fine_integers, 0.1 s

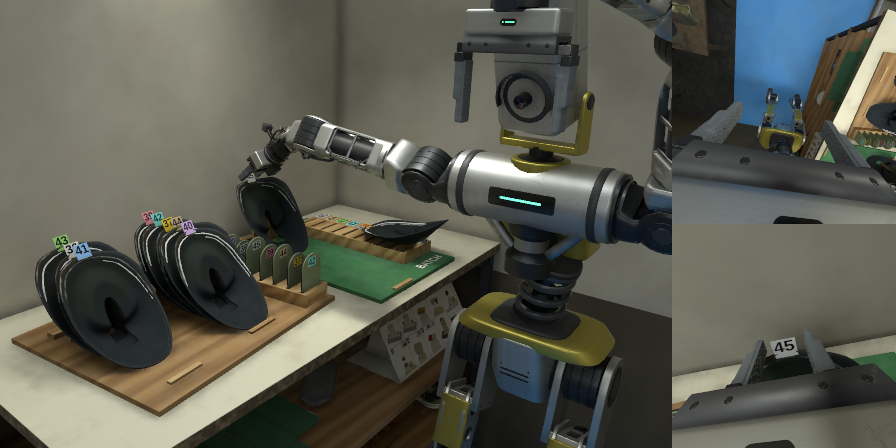R -95 -917 213, 1 -80 -60, -100 -1 0, 52. L 395 84 531, 0 0 -100, 0 -100 0, 110. Base. Camera 1068 374 628, -73 -60 -31, -64 77 1
-9473,-91730,21342,16757,-16541,8456,5194,39480,8415,53131,31402,17,5,11000,0,0,0

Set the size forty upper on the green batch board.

-9440,-89997,23206,16714,-16541,8461,5194,39485,8420,53122,31399,14,5,11000,-1,-2,-1
